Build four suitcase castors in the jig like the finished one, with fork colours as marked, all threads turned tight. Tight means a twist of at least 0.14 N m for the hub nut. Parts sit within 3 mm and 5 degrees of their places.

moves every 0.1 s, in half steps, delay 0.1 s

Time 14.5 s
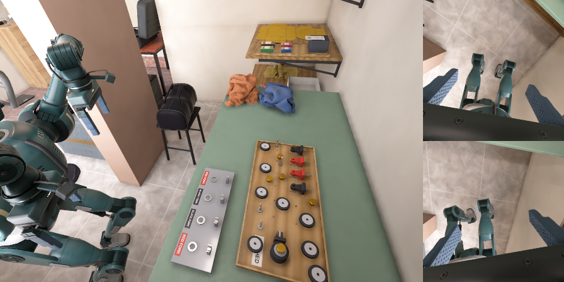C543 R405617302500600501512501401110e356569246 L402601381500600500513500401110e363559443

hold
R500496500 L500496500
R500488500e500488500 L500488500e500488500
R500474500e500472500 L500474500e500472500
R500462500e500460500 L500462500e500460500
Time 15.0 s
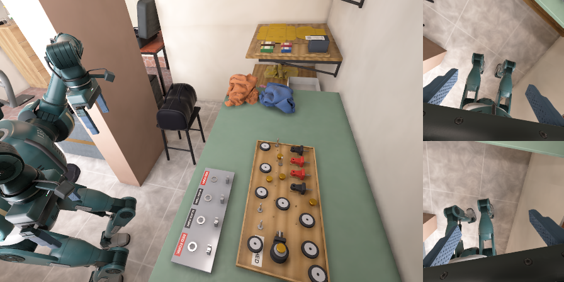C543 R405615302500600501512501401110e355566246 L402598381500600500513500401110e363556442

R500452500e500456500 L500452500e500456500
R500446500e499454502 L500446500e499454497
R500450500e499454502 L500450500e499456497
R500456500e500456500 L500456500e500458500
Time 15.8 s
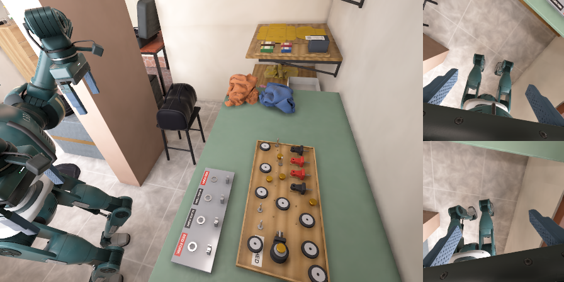C543 R405596302500600501512501401110e355550247 L402579381500600500513500401110e363540442

R500462500e500458500 L500462500e500458500
R500458500e500458500 L500460500e500458500
R500460500e500458500 L500460500e500458500
R500458500e500458500 L500458500e500458500
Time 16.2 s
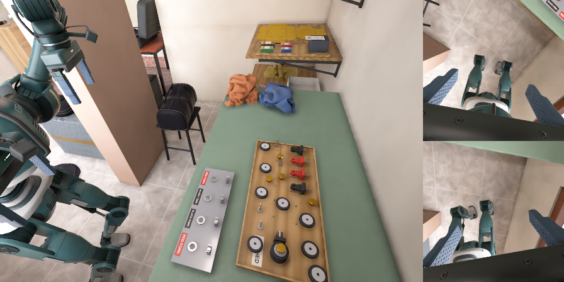C543 R405587302501600501512501401110e355542247 L402571381500600501513500401110e363532442

R500460500e500458500 L500460500e500458500
R500460500e501458498 L500460500e502458501
R500468500e502460496 L500466500e501458503
R500478500e502470496 L500478500e501468503
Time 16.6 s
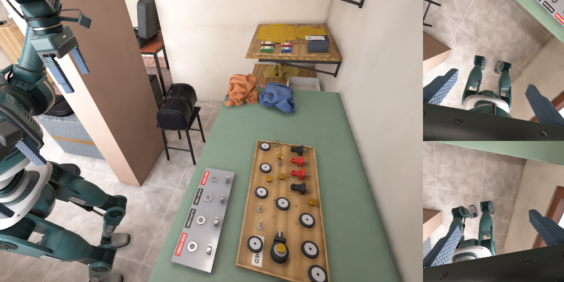C543 R405579302500600501512501401110e355533247 L402562381500600501513500401110e363523442

hold
hold
hold
hold
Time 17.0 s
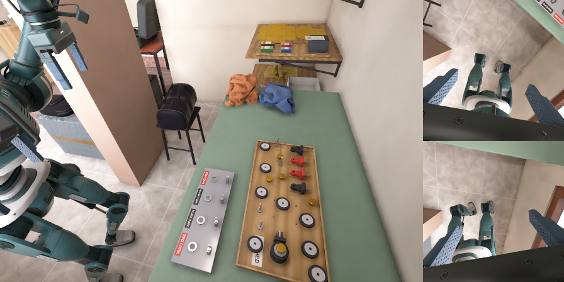C543 R405578302500600501512501401110e356529246 L402561381500600500513500401110e363519443

hold
hold
B503502498
B509506494
B516511489
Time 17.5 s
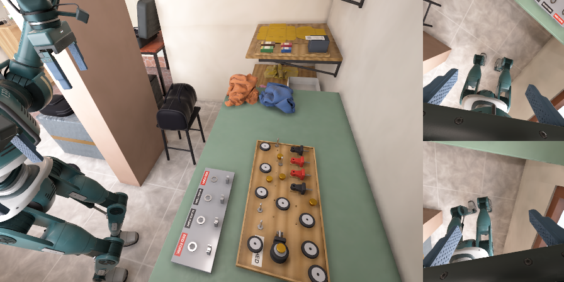C543 R405577302501600501512501401110e356529246 L403560381501600501513501401110e363519443

B522516485
B528520481
B534523478
B539526475
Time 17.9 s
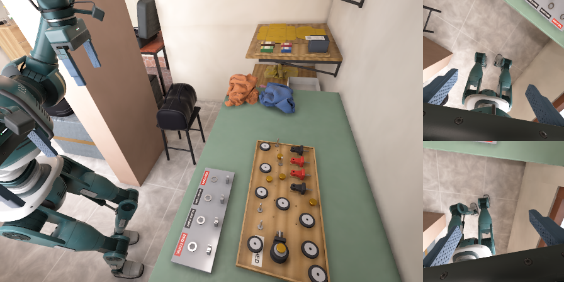C543 R413577307501600501506501400110e360529254 L414560386501600501507501400110e379519450

B543529472
B547531468
B550533466
B553535464
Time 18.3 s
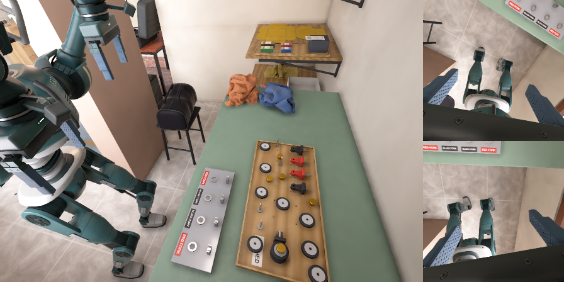C543 R424577312501600501498501400110e366529262 L432560391501600500500500400110e397519456

B555537463
B557538463
B557538462
B557537462
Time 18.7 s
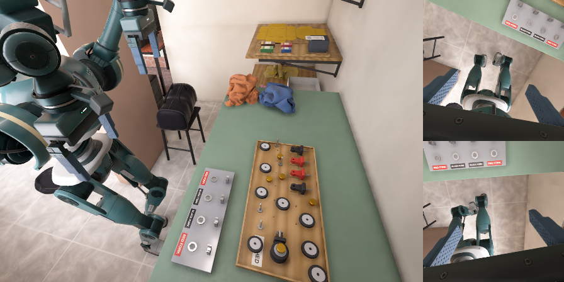C543 R442577320501600501486501401110e380529278 L459560397500600500488500401110e437519466

B556537463
B554536464
B552535465
B549533467
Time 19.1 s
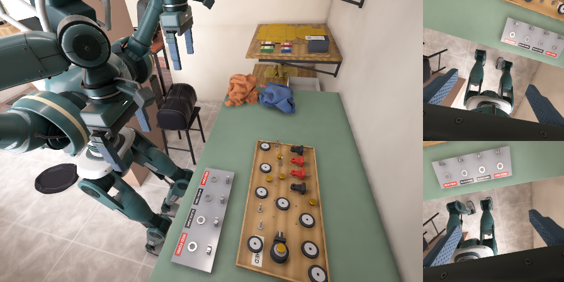C543 R457577324501600501477501403110e389529287 L481561399500600500479500402110e461519470

B545530470
B540527473
B536524476
B530521480
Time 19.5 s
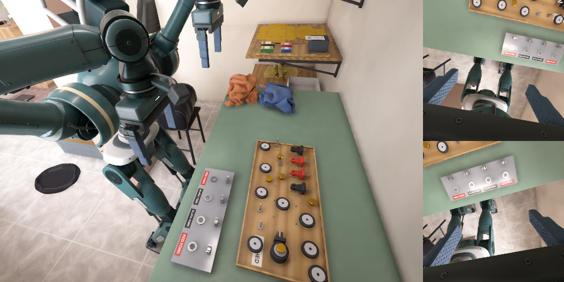C543 R470577326501600500469501405110e400529296 L501561399500600500470500405110e488519471

B525517484
B518513488
B512509491
B506504495
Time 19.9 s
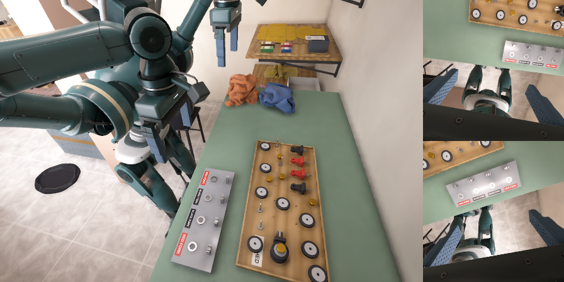C543 R478577327501600500465501406110e407529300 L511561398500600500466500406110e504519471

hold
hold
hold
hold
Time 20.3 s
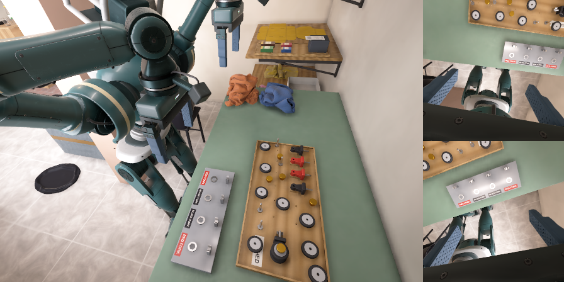C543 R478577327501600500464501407110e408529301 L512560398501600500466500406110e506519471

hold
hold
hold
B502501501
B511506504
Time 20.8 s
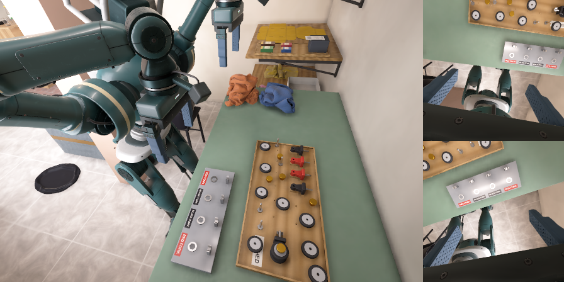C543 R478577327501600500464501407110e408529301 L512560398501600500466500406110e506519471

B524513509
B534519514
B534520514
B525515510
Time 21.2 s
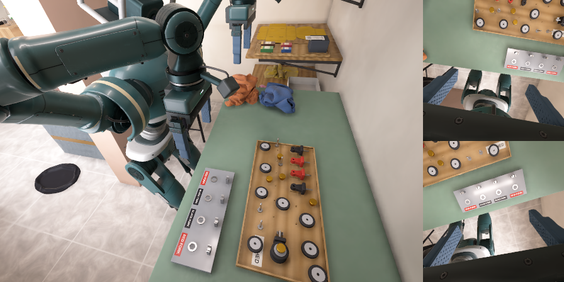C543 R495578331501600500467501405110e425529302 L527561403500600500469500405110e517519476

hold
hold
hold
hold
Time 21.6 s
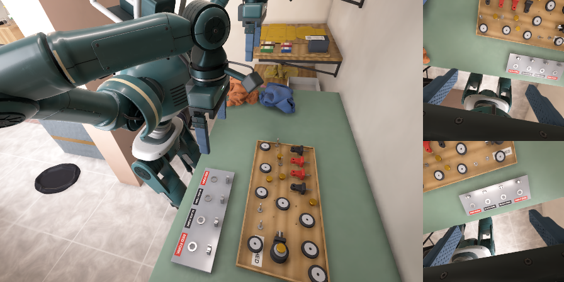C543 R497577332501600501468501405110e429529303 L528560404501600500469501405110e520519477

hold
hold
hold
hold
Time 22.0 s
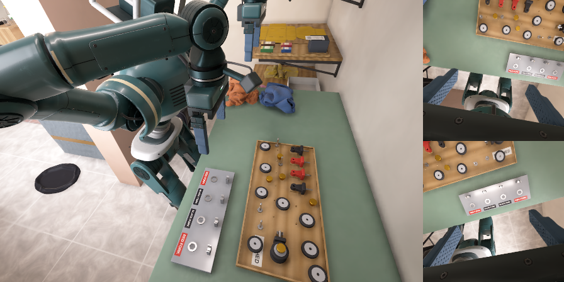C543 R498577332501600500468501405110e429529303 L529560404501600500469500405110e520519477

hold
hold
R499500497
R499500493501502498500
R498500486502506496500
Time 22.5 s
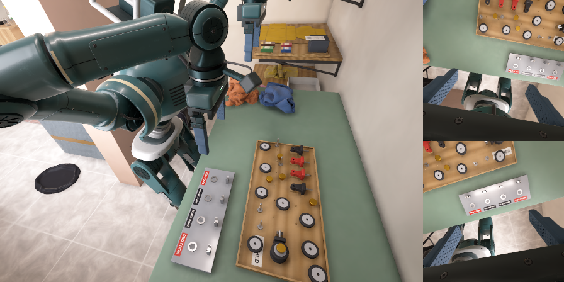C543 R498577332501600500468501405110e429529303 L529560404501600500469500405110e520519477

R497502480502510496500e482508495
R493504474505512496500e475510496
R493504470505512494500e471514494
R492506464505514494500e469522491
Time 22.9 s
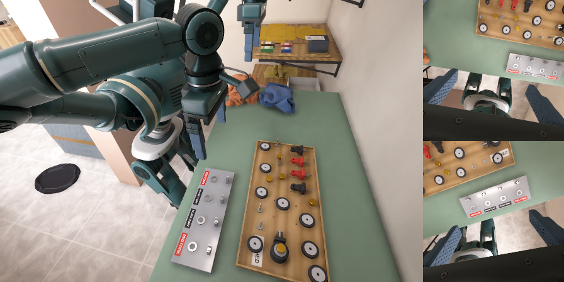C543 R497578328503600502462503407110e425531302 L529560404501600500469500405110e520519477

R490510459505516494500e468526488
R489514456508518493500e464532486
R489516456511518492500e463536485
R489522456512518490500e463544485
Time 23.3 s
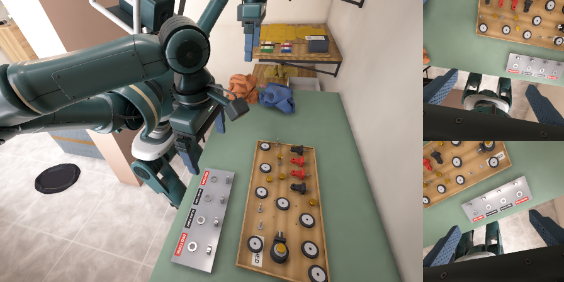C543 R495580320509599507453510412110e418537299 L529560404500600500469500405110e520519477

R491528457514518491500e464548483
R492534460515518492500e469554482
R493540465517516493500e473558482
R499548472517514493500e481564481
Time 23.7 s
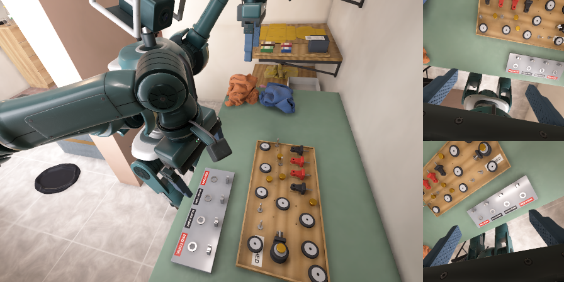C543 R493586311516597515443522421110e411547296 L529560404500600500469500405110e520519477

R504552479517512493500e488568480
R508556488518508496500e497568480
R516558499518504496500e506568480
R522560509517502498500e515568481
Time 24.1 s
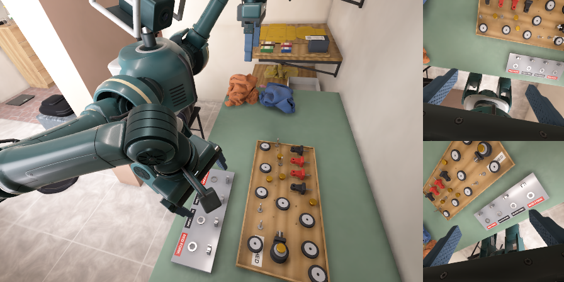C543 R494596307523594527438535430110e408561292 L529560404501600500469500405110e520519477

R530560520517498498500e526568480
R535560529514494498500e537562481
R541558539512490499500e544558484
R543554547509488500500e553550485 Le498498499
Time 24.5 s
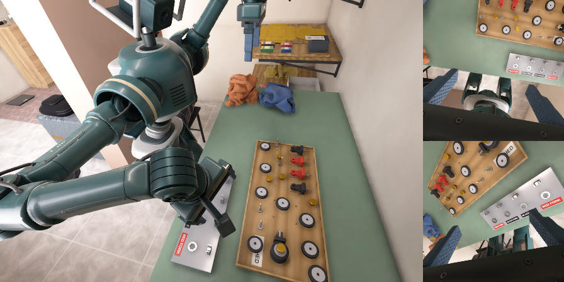C543 R501610311523589539441545433110e416578287 L529561404501600500469500405110e520519477

R545550552506486501500e561542486
R547544558504482502500e569534488
R544544563501480503500e572524492
R539538560496480503500e570512496
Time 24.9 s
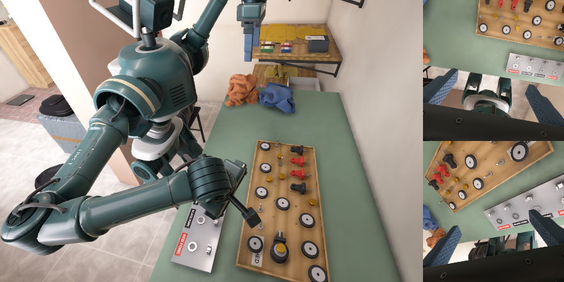C543 R509619321518588545447547429110e426584285 L529560404501600500469500405110e520519477

R533534558492480503500e571500498
R532530552487480503500e573494502
R528528546486480502500e570484504
R524526541483480502500e563478505
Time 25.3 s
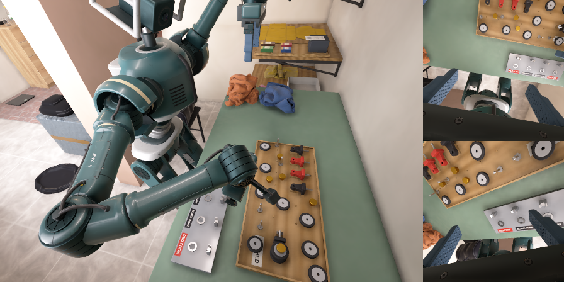C543 R517626333510590542457542420110e441585284 L529561404501600500469500405110e520519477

R519524532481480502500e561472509 Le502498501
R516522526481482502500e556468509
R514520516479484501500e547466513
R511516510479486501500e543464513
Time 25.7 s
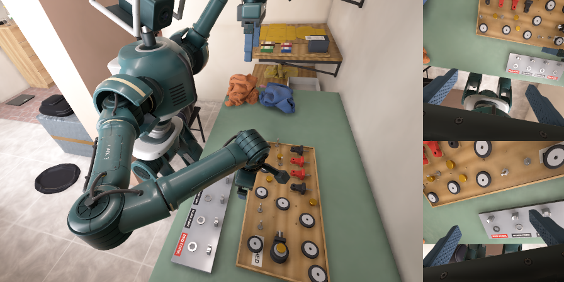C543 R521632340503595530469530410110e454580286 L529561404501600500469501405110e520518477

R509514505479488501500e541462517
R510510498479490501500e536460517
R508508493479492501500e530464516
R506506492482492500500e523470512
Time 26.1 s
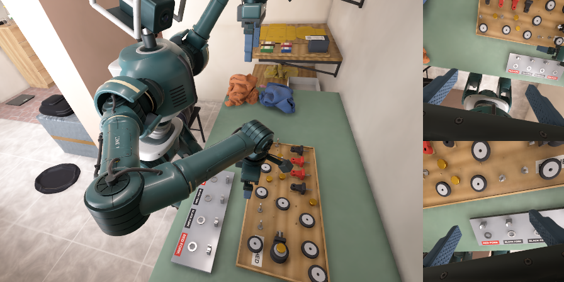C543 R524635341501599515477515404110e462572289 L529561404500600500469500405110e520519477

R505506491486494502500e520474513
R505502491488494501500e515476510
R502502492489496499500e508482506
R501502494492498498500e506488505
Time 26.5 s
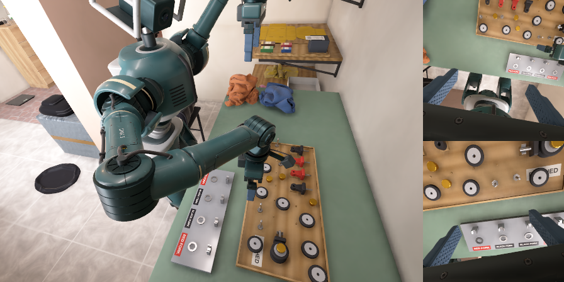C543 R525635339500600503482503402110e467565292 L529560404501600500469500405110e520519477

R502500496
R501500498
hold
hold
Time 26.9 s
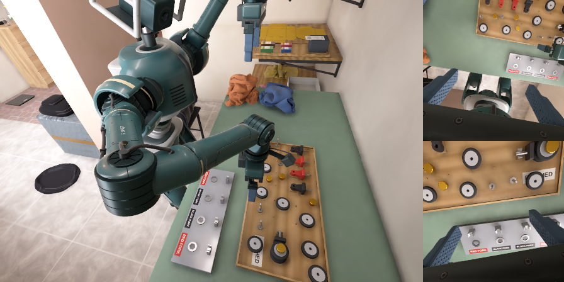C543 R525636338500600500482500402110e467564292 L529561404500600500469500405110e520519477

R500500500
R503502499499500502500 L500502500
R511516497 L509516496
R519534494499498502460 L521536490500502500460
R527550491500498500460 L535560484500502500460
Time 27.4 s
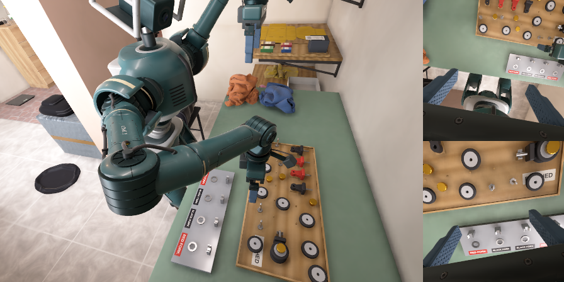C543 R526638338500600500482500402110e468565293 L530562404501600500469501405109e520519477

R529556492500500500460 L545578483502502501460
R529558492500500500460 L549586480500502500460e534530482
R524560492500500500460 L547588479500502500460e531530480
R517560493500500500460 L544588480500502500460e531532480
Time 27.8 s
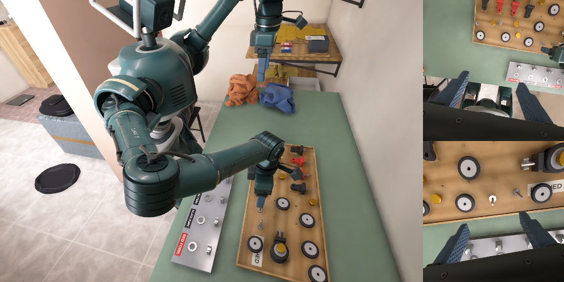C543 R532649336499600500483500401076e473570295 L539579400500600501468501405072e527525474

R511554497500500500460 L543590482500502500460e532536478
R507534499498500499461 L543590482500502500465e532538478
L540590483e531542475
R500502500 L540590483498502499500e529544474
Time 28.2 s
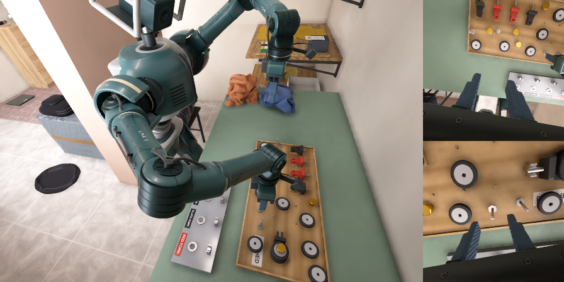C543 R534659336499600499483499401040e477575296 L548597396500600501466501406036e533532469

L540590484e526544475
L538592483500502500500e525546473
L535594484500502500500e525550470
L532594485e524554472
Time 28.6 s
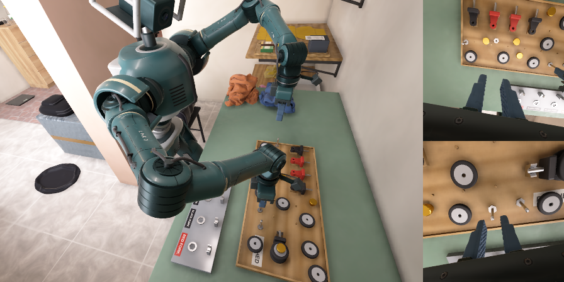C543 R534659336499600499483499401024e477575296 L556617393500600501465501406024e539542463

L531594487500502500500e521556473
L528596490e516554472
L523598490498502499500
L521598490498502499500
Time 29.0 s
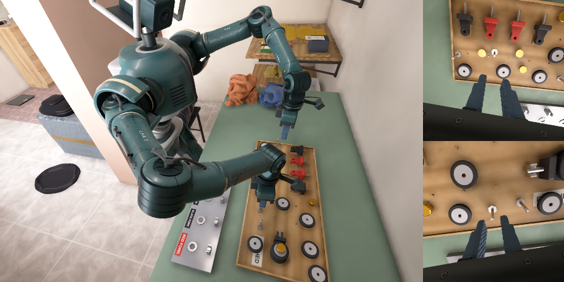C543 R534659336499600499483499401024e477575296 L563639390499600501464501407024e544556456

L517596493500502500500
L509582496500502500500
L504564497
L500538500
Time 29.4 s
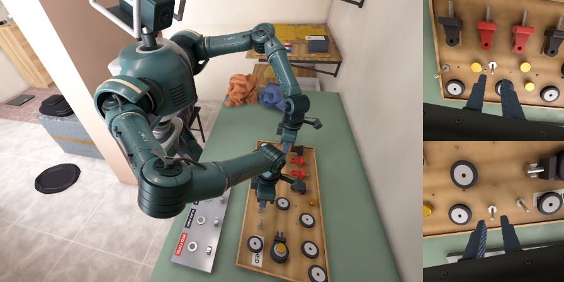C543 R534659336499600499483499401024e477575296 L565657389499600502462501407024e546568451

hold
hold
L500498500500502500500
hold
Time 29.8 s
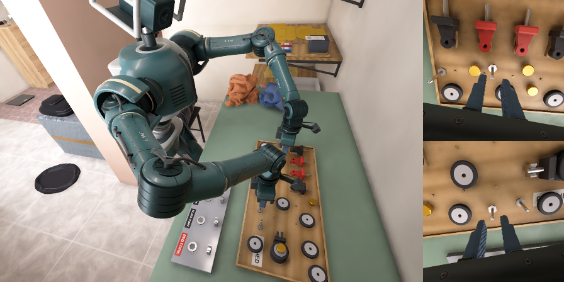C543 R534659336499600499483499401024e477575296 L565659389499600501462501407024e546569451

hold
R500518504 L498518504
R499538506501500498500 L497538505
R500548504 L499550506501500498500
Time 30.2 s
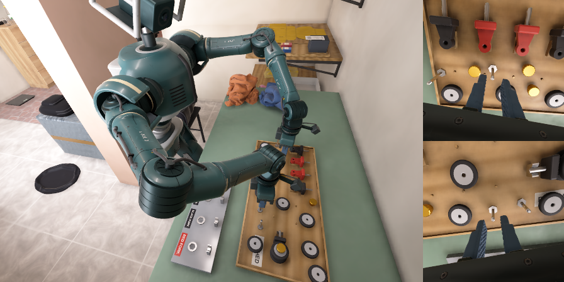C543 R534661336499600499483499401024e478575296 L565661389499600502461501408024e546569451

R500546500e509516505 L501546503
R500530500 L499532502e502526496
R500516500 L500516500e503522504
hold
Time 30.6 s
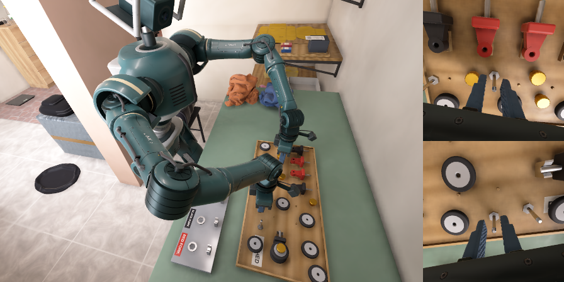C543 R534669336500600500483500401024e480579298 L565669390500600502461502408024e547575450

hold
hold
R500500500500500500476 L500500500500500500476
hold
hold
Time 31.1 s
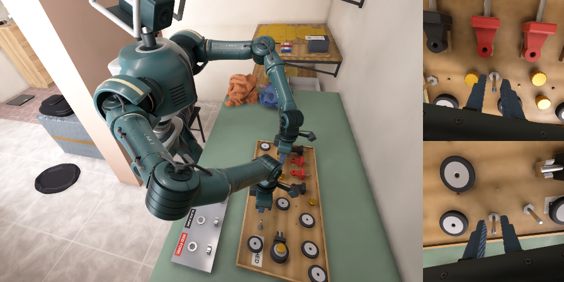C543 R534669336500600500483500401024e480580298 L565669390500600502461502408024e547576451

hold
hold
hold
R497492501 L498492499500496500500
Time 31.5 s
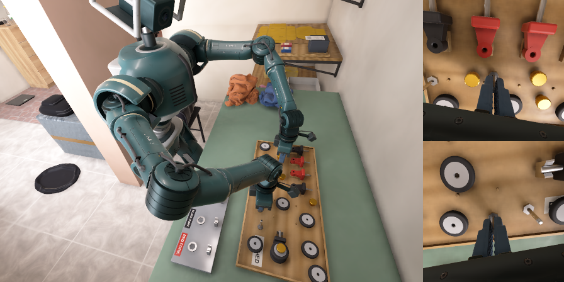C543 R534669336500600500483500401005e480580298 L565669390500600502461502408005e547577451

R496476500 L494478499500488500500
R481458497 L479460493500482500500
R456442493500502500500 L453446487500480500500
R432440488 L429446481500482500500
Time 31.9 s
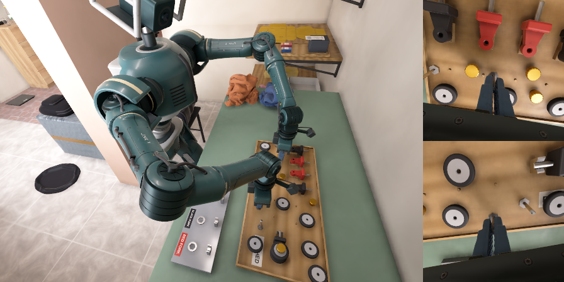C543 R532663336500600499483500401005e477577296 L562664389500600502470502405005e547573451

R413452485502502501500 L414456478500482500500
R403470484e415484468 L408470477500482500500
R401482483 L406480476500482500500
R398492483499502502500 L405486476500482500500
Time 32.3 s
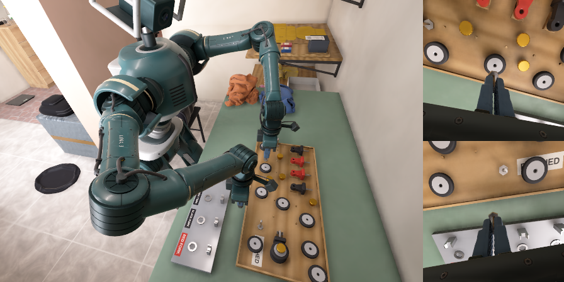C543 R514654333500600500482500402005e461572289 L545655384501600501483502402005e545564449

R398500483 L405490476499480502500e477474457
R398510483 L405494476501480503500
R401520483500502500500 L405500476502480501500
R415530485 L405504476500482500500
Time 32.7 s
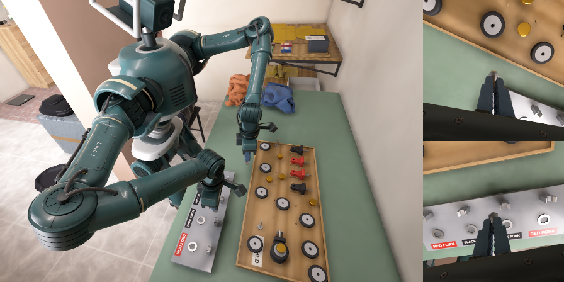C543 R492655329500600500481500402005e440575284 L525654379500600502496502400005e540558441

R440536489499502502500 L405508476500482500500
R467530494e466520505 L406512476500482500500e471508447
R486516497 L406518476500482500500e483536455
L419526478499480502500e492558464
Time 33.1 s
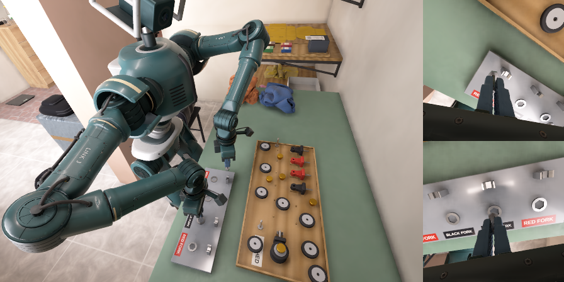C543 R481662327499600500480500402005e425581285 L505656374501600502509502400005e534558429

L440532485499480502500e496562473
L464528491498484499500e498548483
Le499524493
hold
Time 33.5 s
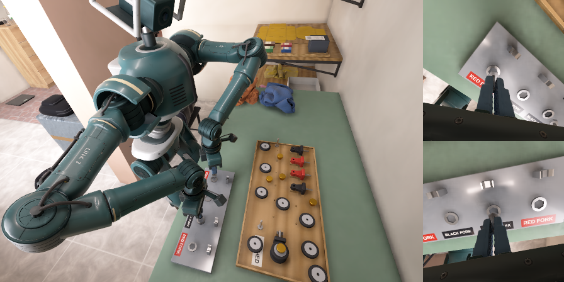C543 R481662327499600500480499402005e424581285 L494661371501600501521501402005e532569423

hold
hold
R500516500 L498516499e505524503
R500528500 L497530501499502502500e507542504
R500528500 L497530501e505542503
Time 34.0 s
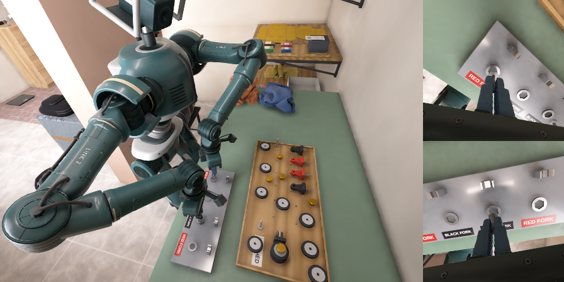C543 R481664327499600500480500402005e425582285 L494664371501600501521501402005e533574423

R501518498500502500500e510500498 L500518500e506532505
R500512500 L500512500e505530503
R500510500 L500512500e505524507
R500508500
